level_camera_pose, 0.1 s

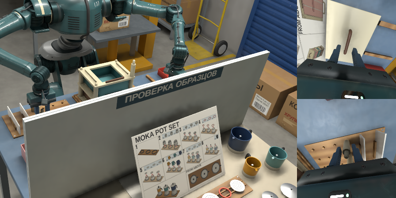R -327 1010 1201, 0 100 0, -81 0 -59, 33. L 262 973 1484, 0 100 -1, -59 1 81, 36. Base. Camera 1067, 8 58 81, 99 -14 0
R418752550500600500419500441033 L566743621500600499441501581036 B500500500

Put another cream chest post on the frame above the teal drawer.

R418755550
